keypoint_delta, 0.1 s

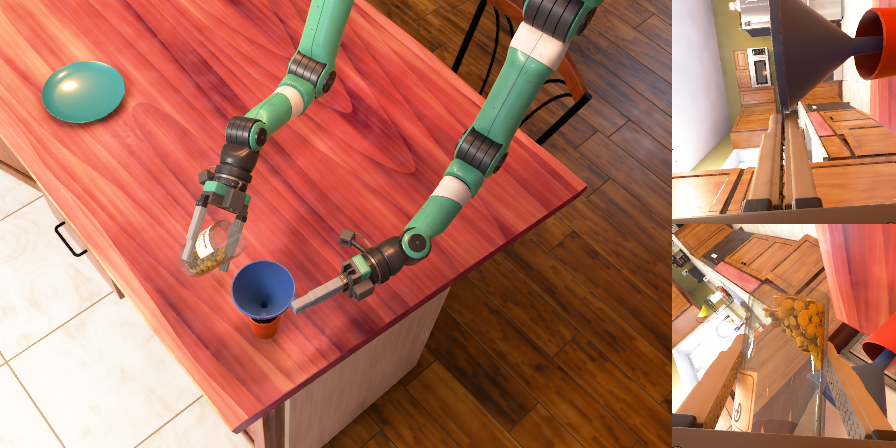R -165 1178 624, -26 40 -88, 76 65 7, 68. L 5 1182 539, -86 0 -52, 0 100 0, 1. Base. Camera 1355, 5 86 51, 100 -6 0

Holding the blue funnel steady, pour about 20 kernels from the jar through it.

R507479460482496514449501510 L500513500500495500500504500 B500500500
